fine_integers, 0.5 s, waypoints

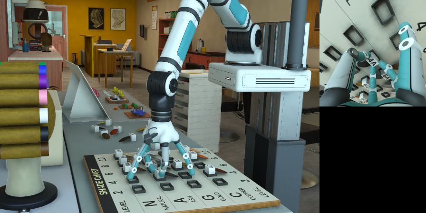R 465 405 43, 1 0 -100, 8 -100 0, 28, tips 0 -21 145, 92 -30 144, 13 19 145, -13 18 145, -89 -29 146. Base. Camera 684 1479 433, -19 -96 -18, -98 19 2
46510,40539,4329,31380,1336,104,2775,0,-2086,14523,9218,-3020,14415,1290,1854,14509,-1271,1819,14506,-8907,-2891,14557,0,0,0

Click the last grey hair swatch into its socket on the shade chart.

46350,40520,3443,31359,1517,18,1358,0,660,12676,9178,-3019,14434,-163,-300,13061,178,-236,13052,-8901,-2877,14565,-87,44,1
